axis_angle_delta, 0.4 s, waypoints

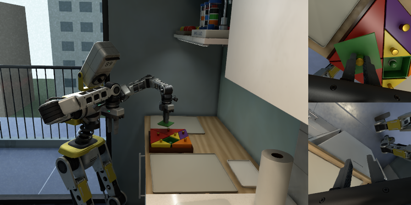R 321 -160 222, -1 0 -100, -99 13 1, 31. L 352 342 128, -1 1 -100, 86 -52 -2, 16. Base. Camera 1060 -1064 697, -48 84 -27, 87 50 2

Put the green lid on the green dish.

right position: 0.0 0.0 0.0; rotation: 0.81 0.59 -0.05 0.1
left position: 6.4 -7.4 -0.9; rotation: -0.05 -0.07 -1.00 8.7; gripper: 0.0
base: 0.0 0.0 0.0
